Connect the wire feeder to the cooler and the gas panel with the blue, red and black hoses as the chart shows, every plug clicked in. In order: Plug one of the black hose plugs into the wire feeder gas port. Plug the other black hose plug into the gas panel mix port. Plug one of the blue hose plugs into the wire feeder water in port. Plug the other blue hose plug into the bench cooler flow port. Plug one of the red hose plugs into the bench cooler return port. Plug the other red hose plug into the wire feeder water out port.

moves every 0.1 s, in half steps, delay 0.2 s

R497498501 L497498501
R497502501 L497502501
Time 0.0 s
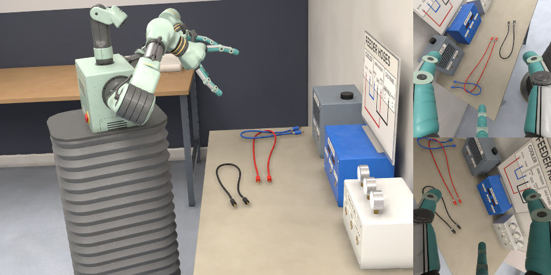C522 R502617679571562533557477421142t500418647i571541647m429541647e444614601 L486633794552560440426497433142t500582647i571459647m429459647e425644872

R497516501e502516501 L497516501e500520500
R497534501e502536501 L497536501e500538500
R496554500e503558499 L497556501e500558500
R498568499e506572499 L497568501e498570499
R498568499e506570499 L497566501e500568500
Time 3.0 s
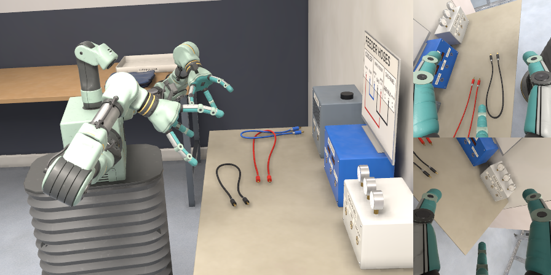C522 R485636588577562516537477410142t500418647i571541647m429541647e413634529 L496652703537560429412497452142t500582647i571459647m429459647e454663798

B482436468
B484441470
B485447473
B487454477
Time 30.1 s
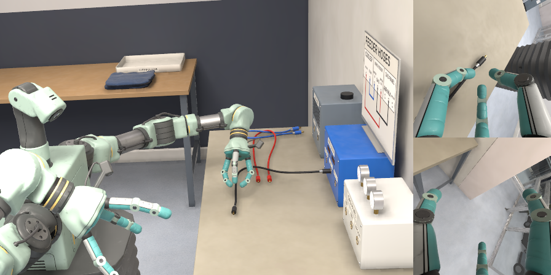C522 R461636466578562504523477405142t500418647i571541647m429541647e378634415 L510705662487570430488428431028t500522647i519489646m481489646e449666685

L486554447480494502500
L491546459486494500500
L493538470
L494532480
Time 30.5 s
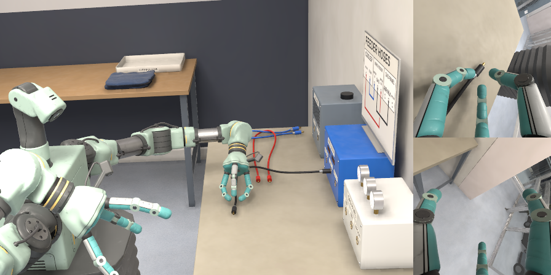C522 R461636466578562504523477405142t500418647i571541647m429541647e378634415 L509714652488560421491420440028t500522647i519489646m481489646e446675685

L495526485
L496518491
hold
Lm499497502
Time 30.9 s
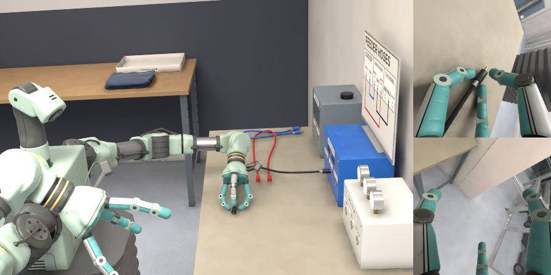C522 R461636466578562504523477405142t500418647i571541647m429541647e378634415 L508719648490557419492418443027t500522647i519490646m482490646e445679685

Lt500495500i497499501m502498502
Lm503498502
Lt500495500i497498501m504498501
Lt500495500i496499501m504499501
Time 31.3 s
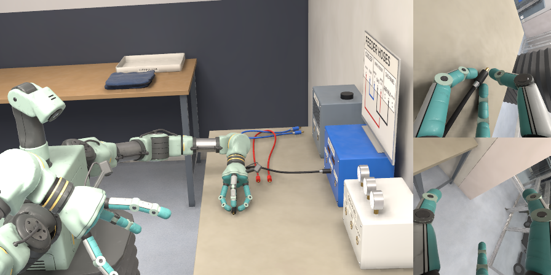C522 R461636466578562504523477405142t500418647i571541647m429541647e378634415 L508720648490557419492418443023t500521647i518493645m483494645e445679685

Lt500496500m504498501
Lt500499499i499497500m502497500
Lt500497498i495499498m506499497
Lt500494497i491501496m510502495
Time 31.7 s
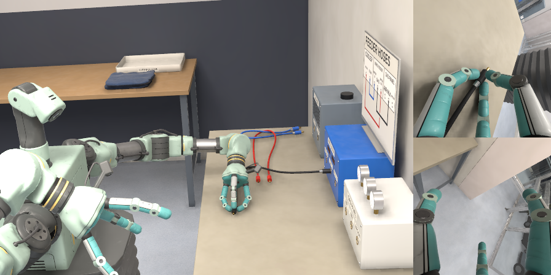C522 R461636466578562504523477405142t500418647i571541647m429541647e378634415 L508720648490557419492418443014t500515647i515495646m486496646e445679685

Lt500494497i490502496m511502495
hold
hold
L498488499i489502495m511502495
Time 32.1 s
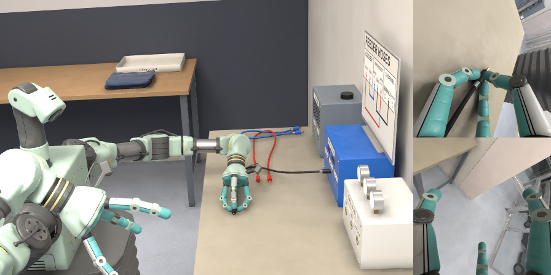C522 R461636466578562504523477405142t500418647i571541647m429541647e378634415 L508721648490557419492418443011t500512645i514496645m487496645e445680685

L500474496501498503500t500495498
L510462488500488504500
L520456475497478508500t500496498
L532458464496466510500t500497498m511503494
L539462453494460513500e491522499
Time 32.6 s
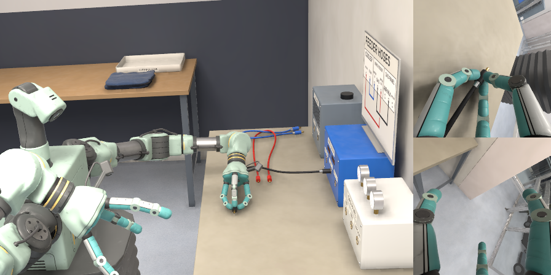C522 R461636466578562504523477405142t500418647i571541647m429541647e378634415 L508718647490557419494418443010t500511644i514495645m487496645e444679685

L546470449492454514500e489528498
L549478444487452513500i488503495e489536495
L549484444483450513500
L549488444481450512500m512503495
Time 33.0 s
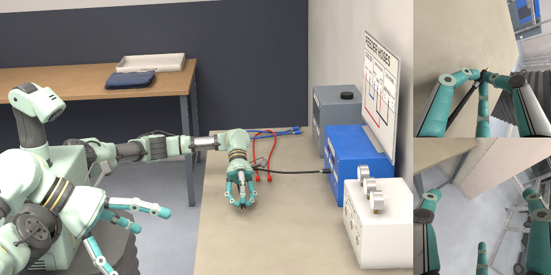C522 R461636466578562504523477405142t500418647i571541647m429541647e378634415 L515713640504555417511417446010t500511644i514495645m487496645e443681686

L549488444480450513500i488503494
L549490444481450512500t500498499
L549490444481450512500m512503494
L549490444481450512500
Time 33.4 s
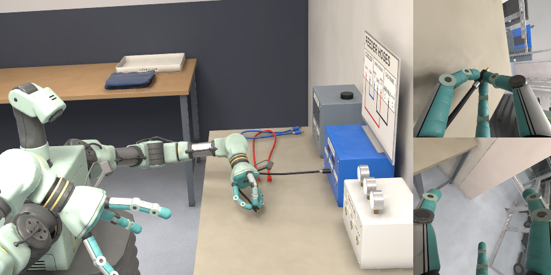C522 R461636466578562504523477405142t500418647i571541647m429541647e378634415 L523711633520549415527414457010t500511644i514495645m487496645e440686685

L549490444481450512500
L548490443481452512500i488502494
L549488441481450512500
L549488441483450513500i487502494
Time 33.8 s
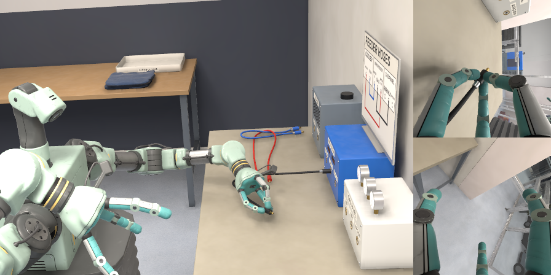C522 R461636466578562504523477405142t500418647i571541647m429541647e378634415 L532710623541543419543413476010t500511644i514495645m487496645e439691684

L549488441484450514500
L549488441484450514500
L551486442486450515500
L550488439485450517500
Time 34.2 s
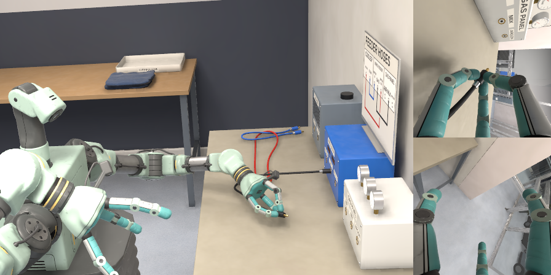C522 R461636466578562504523477405142t500418647i571541647m429541647e378634415 L540709615557540428553415495010t500511644i514495645m487496645e440695681

L550486439487450518500t500499500
L553486439487450518500
L553486441487450518500
L555486442489450517500
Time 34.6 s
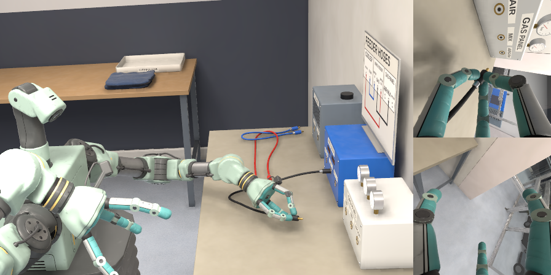C522 R461636466578562504523477405142t500418647i571541647m429541647e378634415 L548708606570541442559420515010t500511644i514495645m487496645e446697676

L557488446490452515500
L560488453492458514500
L564494465494468510500
L566498478496480507500
